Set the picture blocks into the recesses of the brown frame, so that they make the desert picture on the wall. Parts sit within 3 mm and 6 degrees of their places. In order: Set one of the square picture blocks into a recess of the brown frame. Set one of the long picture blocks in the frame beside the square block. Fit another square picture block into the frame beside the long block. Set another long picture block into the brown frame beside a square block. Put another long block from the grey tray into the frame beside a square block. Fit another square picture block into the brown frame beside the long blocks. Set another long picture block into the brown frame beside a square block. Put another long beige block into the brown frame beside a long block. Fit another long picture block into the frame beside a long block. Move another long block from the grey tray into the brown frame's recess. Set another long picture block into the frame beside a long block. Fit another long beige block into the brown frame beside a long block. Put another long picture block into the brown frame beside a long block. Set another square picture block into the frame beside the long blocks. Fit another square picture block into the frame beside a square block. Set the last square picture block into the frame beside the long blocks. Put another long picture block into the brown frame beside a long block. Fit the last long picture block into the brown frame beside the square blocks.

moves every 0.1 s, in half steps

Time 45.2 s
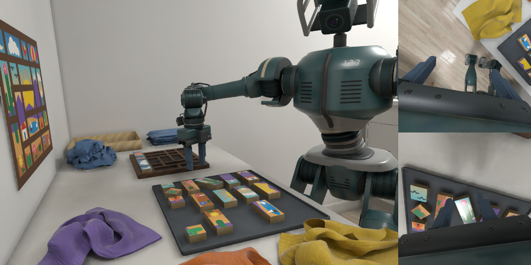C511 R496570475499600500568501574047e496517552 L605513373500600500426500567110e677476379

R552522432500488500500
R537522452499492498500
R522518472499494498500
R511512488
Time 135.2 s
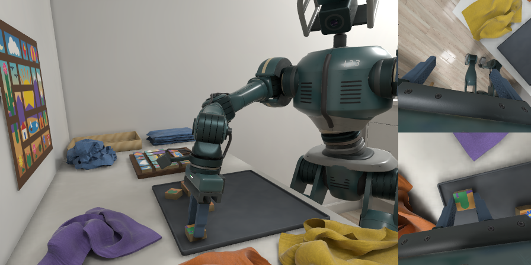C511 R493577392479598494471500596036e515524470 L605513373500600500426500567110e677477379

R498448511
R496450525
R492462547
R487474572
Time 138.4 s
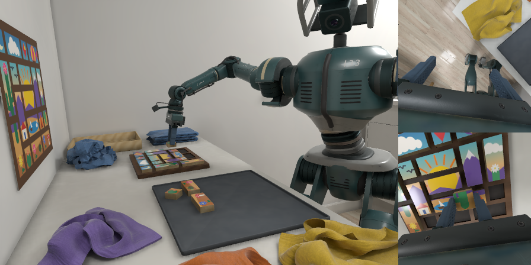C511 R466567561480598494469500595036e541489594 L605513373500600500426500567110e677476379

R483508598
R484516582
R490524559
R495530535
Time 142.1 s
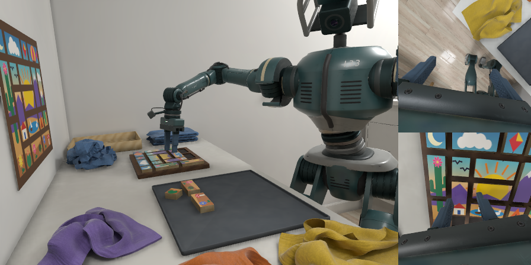C511 R469568527489599493441499581047e523496586 L605513373500600500426500567110e677476379

R512500389504480495500
R512500392504480495500
R512500392502480496500
R512500392502480496500
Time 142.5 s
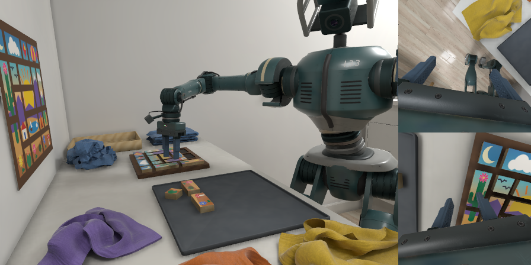C511 R472568504493600494429500571047e509507574 L605513373500600500426500567110e677477379

R511500390503480498500
R511500387503480498500e445544404
R512500389503480498500e453534401
R512500392503480498500
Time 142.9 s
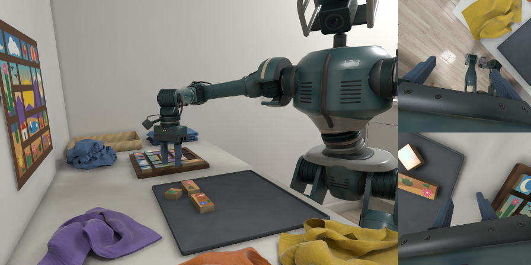C511 R474568480496600496420499560047e497516555 L605513373500600500426500567110e677476379

R512506392505478497500
R511512394503480498500
R512520402503482498500
R507522417502484499500
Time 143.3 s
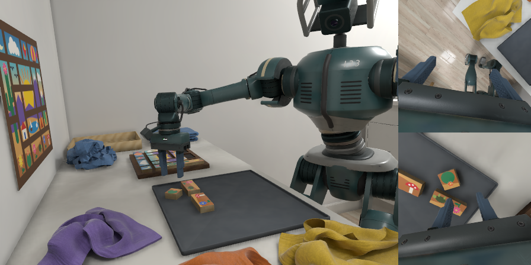C511 R477571458499600499412500547047e492522532 L605513373500600500426500567110e677477379

R505522441502490499500
R505518465500494500500
R503512483
hold
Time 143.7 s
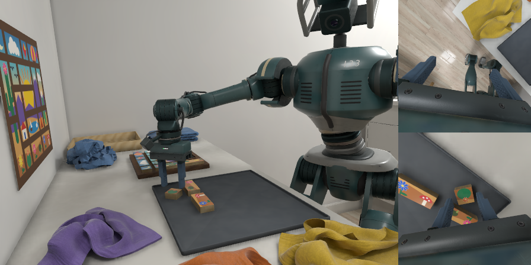C511 R478574449500600499409500542047e492524523 L605513373500600500426500567110e677477379

R500500500500500500500
hold
R500500500
R500508500
R500518500
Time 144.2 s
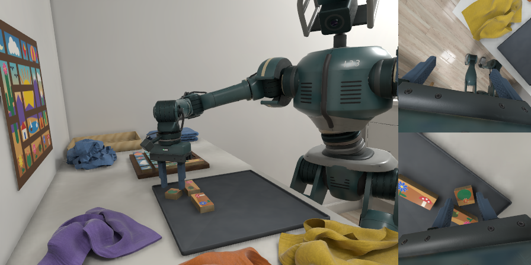C511 R477576449500600499409500542047e492524523 L605513373500600500426500567110e677477379

R501522502
R500520500500500500485
R500514500
R500508500
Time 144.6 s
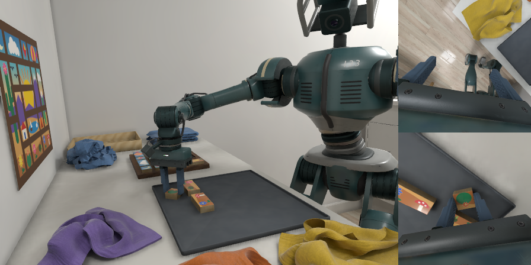C511 R477579449499600499409500542037e493526523 L605513373500600500426500567110e677477379

hold
hold
R500482500500500500495
R501462502500498500500
R501450504500490500500
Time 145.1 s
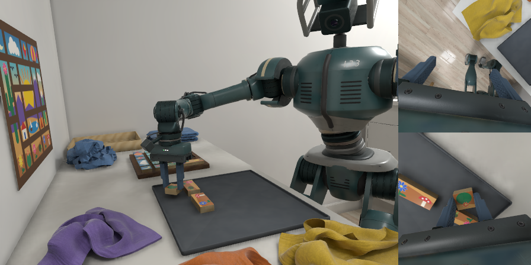C511 R478574449499600499409500541036e492525523 L605513373500600500426500567110e677477379

R501450509500482500500
R501462516500472500500
R503474525500466500500
R506488537502462499500
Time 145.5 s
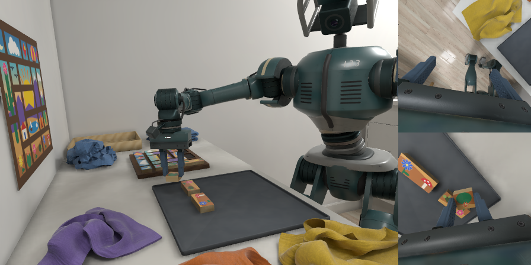C511 R478567453499600499402499521036e492521526 L605513373500600500426500567110e677477379

R507496544502460499500
R508500553500460500500
R510500556500462500500
R511500558502462499500
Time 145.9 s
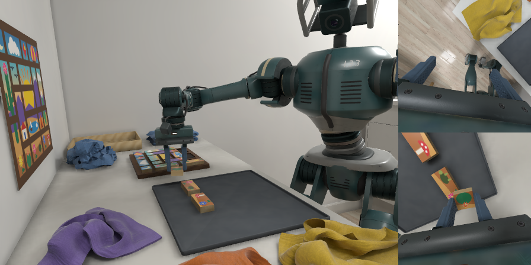C511 R480567464499600499400499492036e493520537 L605513373500600500426500567110e677477379

R510500556500462497500
R509500558499460498500
R509500558500460500500
R509500558500462500500
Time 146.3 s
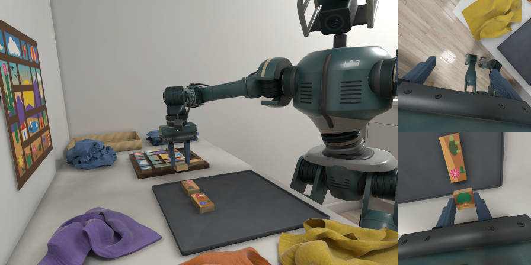C511 R482567477500600499407499463036e495517549 L605513373500600500426500567110e677477379

R509500558502462499500
R509500558502462499500
R510500556500462500500
R510500556500460500500
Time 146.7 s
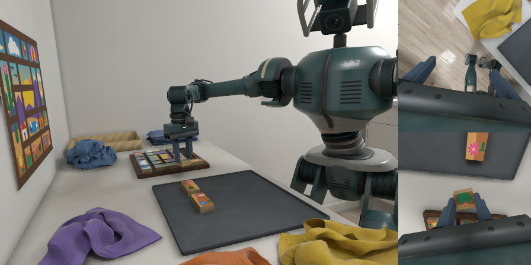C511 R484567487500600500419500442036e500514561 L605513373500600500426500567110e677477379

R509500558502460499500
R509500558500462500500
R509500558500462500500
R510500559500460500500
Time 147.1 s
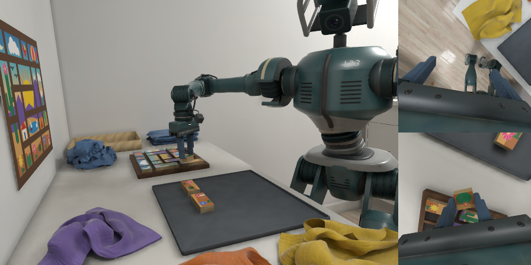C511 R486567500499600500439500421036e507508572 L605513373500600500426500567110e677477379

R511500558502460499500
R510500556502462499500
R509500558500462500500
R509500558500462500500
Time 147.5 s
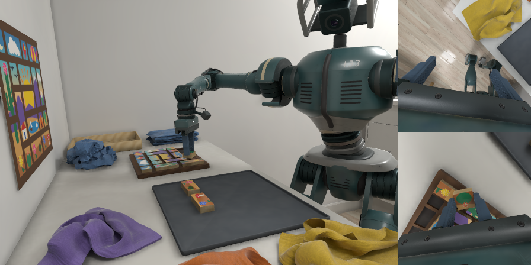C511 R488567512500600500464500407036e516502581 L605513373500600500426500567110e677477379

R509498558500460500500
R509498558500460500500e549478534
R510500556500462500500
R510500552500462500500
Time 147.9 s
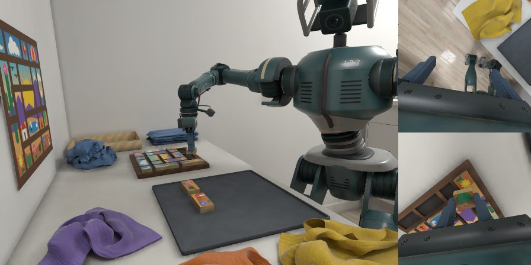C511 R490567526499600500495500400036e526497588 L605513373500600500426500567110e677476379

R507502549500460500500
R505508538500460500500
R505516531500462500500
R502524520500470500500
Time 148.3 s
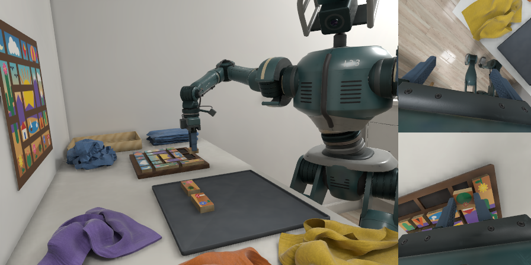C511 R491568533499600500521500402036e533493592 L605513373500600500426500567110e677476379

R502530513500476500500
R501530504
R501524502500496500500
R500514500
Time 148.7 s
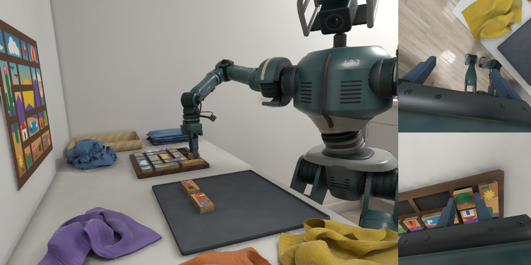C511 R491574534499600500531500405036e533493591 L605513373500600500426500567110e677476379

hold
hold
hold
R500504500
R500506500
